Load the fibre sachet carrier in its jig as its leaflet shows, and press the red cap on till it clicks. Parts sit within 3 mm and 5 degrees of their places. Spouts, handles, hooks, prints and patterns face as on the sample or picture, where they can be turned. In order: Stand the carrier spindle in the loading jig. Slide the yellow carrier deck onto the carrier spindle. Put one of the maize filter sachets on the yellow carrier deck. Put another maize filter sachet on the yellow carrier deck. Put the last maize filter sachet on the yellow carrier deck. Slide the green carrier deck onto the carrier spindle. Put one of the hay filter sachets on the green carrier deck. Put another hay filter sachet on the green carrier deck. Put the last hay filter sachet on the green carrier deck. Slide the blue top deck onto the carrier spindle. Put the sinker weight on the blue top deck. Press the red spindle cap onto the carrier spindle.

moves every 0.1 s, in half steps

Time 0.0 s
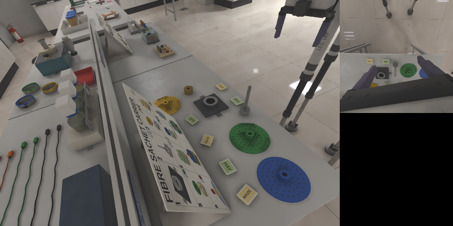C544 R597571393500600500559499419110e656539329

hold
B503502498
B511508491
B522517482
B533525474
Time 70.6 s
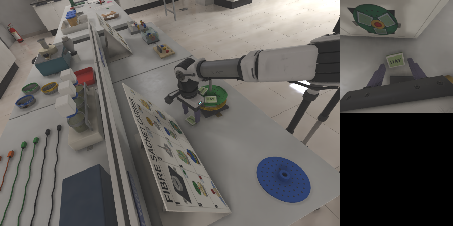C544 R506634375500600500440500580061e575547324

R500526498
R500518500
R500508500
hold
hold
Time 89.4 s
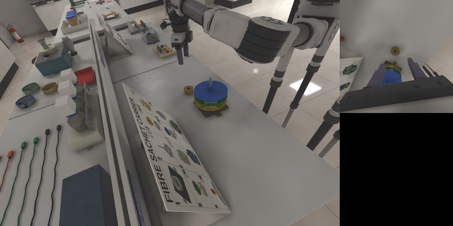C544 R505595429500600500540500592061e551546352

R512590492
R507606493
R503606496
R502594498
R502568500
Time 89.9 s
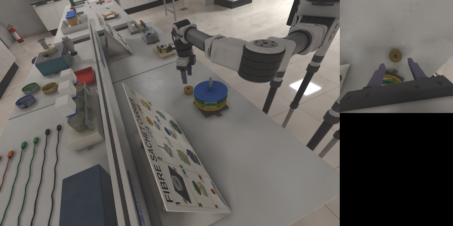C544 R507620427501600500540499591061e551558349

R500544500
R500522500
hold
hold
hold
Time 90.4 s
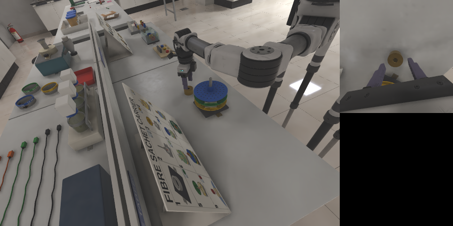C544 R507627427500600500540500591061e551561348

R498514500
R496530497498498502500
R498542498
R498542498
R500534498
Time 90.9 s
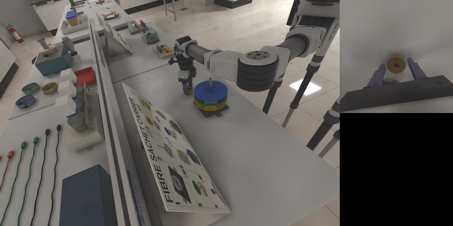C544 R506635426500600499540501592061e550564349

R500522500
R500512500
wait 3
R500500500500500500460
R500500500500500500460
R500500500500500500460
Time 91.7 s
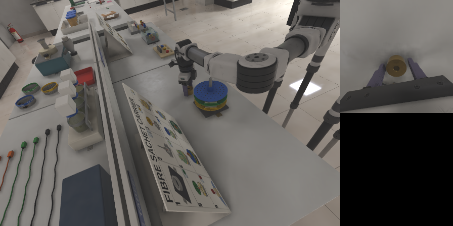C544 R506637426500600499540501592061e550566349

hold
R500500500500500500460
R500500500500500500490
R500490500500500500490
R500474500500500500490e503496496
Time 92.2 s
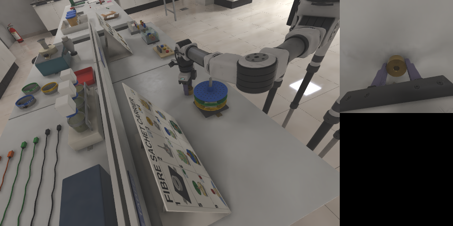C544 R506637426500600499540501592047e550566349

R500444498
R503412496
R508390491
R513380484
R525384468
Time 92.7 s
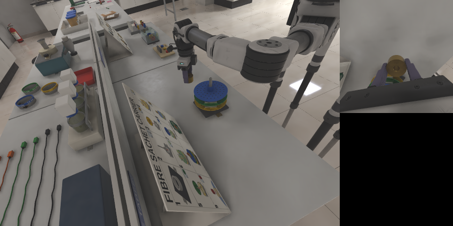C544 R508614425500600499540501592047e553555347

R539400448
R552416433
R560426420
R563436417
R560450424
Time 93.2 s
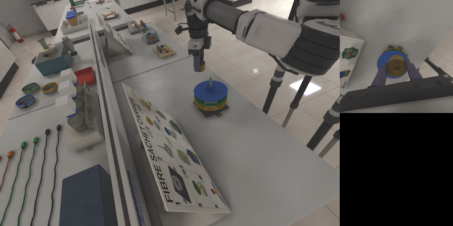C544 R521592407500600500539500592047e572545333

R546474440
R531506457
R517528475e524528480
R508534489
R502526498
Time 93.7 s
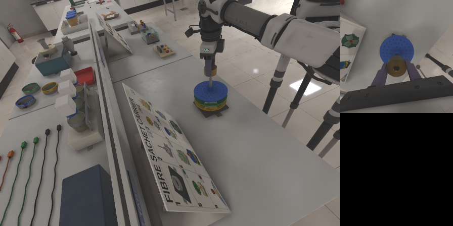C544 R529594397500600500539500592047e583549326

hold
hold
R500498500
hold
R500502500
R502510500
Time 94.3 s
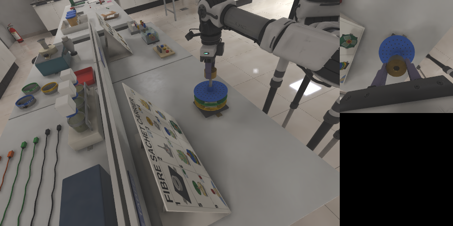C544 R529596397500600500539500592047e583550326

R502516502
R502518502
R500518500
R500518500
R500522500
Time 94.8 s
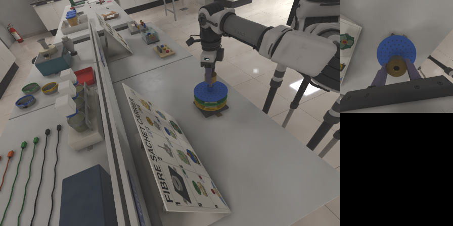C544 R529602398500600500539500592047e583552326

R500528500
R500530500
R500526500
R500516500
hold
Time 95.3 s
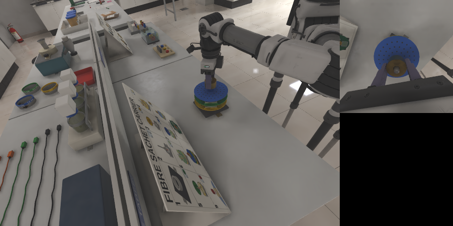C544 R529608397500600500539500592047e583556325

hold
R500498500
hold
R500500500500500500515
hold
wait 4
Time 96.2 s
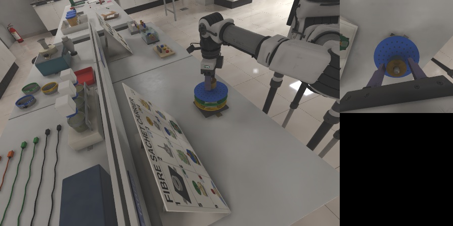C544 R529608398500600500539500592062e583556325

R500490500
R500472500
R494462501500502500500
R483468503
R463476503498506500500
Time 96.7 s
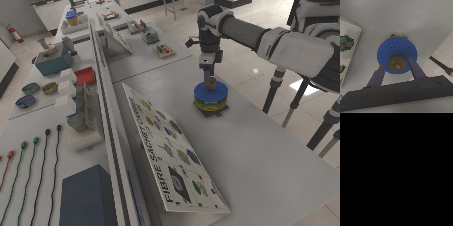C544 R528602398500600500540500592062e582553326

R441476501498514498500
R421476497499522496500
R403484493497530493500
R396496490495538493500e435476550
R394508487493542493500e436476555
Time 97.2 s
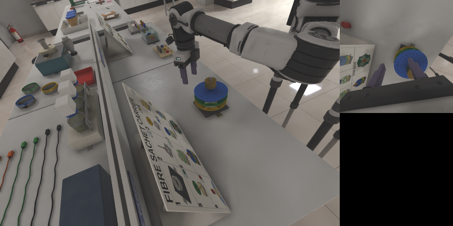C544 R506598396505600497560500580062e567549336

R397516484493544495500
R400526482493546495500
R400536478491546494500
R402544479491546496500
R407552478491544496500
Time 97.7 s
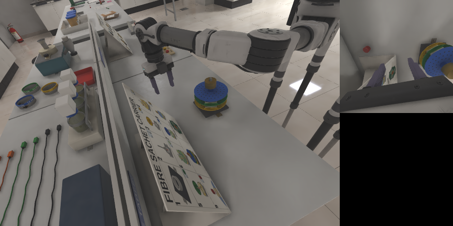C544 R479604391508599487587500549062e551552351

R409560476490542498500
R411566474490540498500
R414572473492536500500
R425568469494528501500
R439554466496518501500
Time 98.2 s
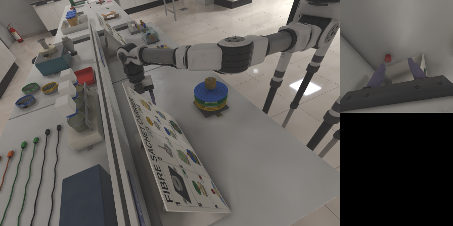C544 R457621384505597477598499518062e539561367

R457536469498510502500
R478526479
R490516490
hold
hold
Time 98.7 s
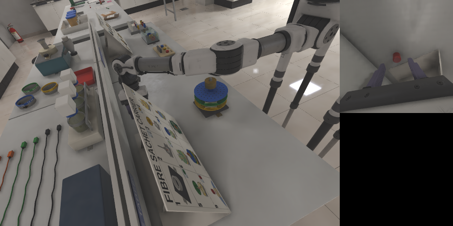C544 R451626379503597476599500514062e536565372

hold
hold
R501514496500500500479
R503528494
R503538494
R503538496
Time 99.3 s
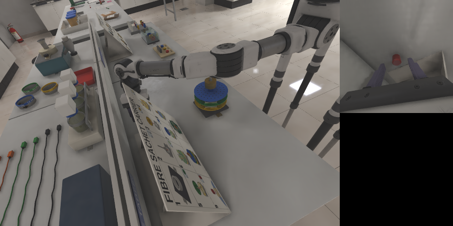C544 R451631378503597476599500514056e537567371

R502530498500498500500
R500522500
R500512500
R500504500
hold
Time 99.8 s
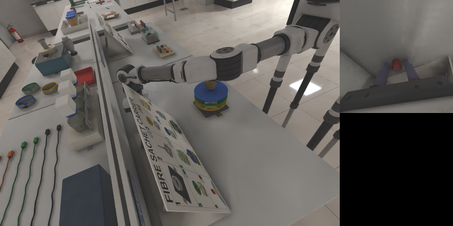C544 R451636378504597476599500514041e536570371

hold
R500500500500500500460
hold
hold
hold
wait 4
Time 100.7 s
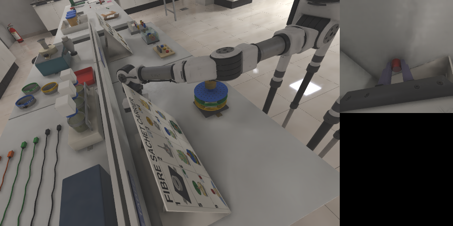C544 R451636378504597476599500514025e536570371

R500490500
R500472500
R503452505
R508434512
R526428523
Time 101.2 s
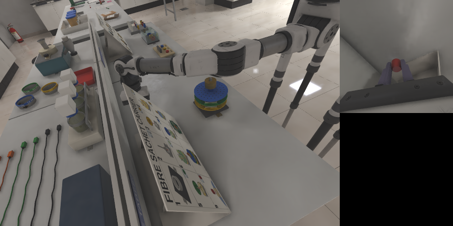C544 R453625380503597476599500514025e537565370

R554432537
R581438546
R598438550
R607438547500500500500
R611438546
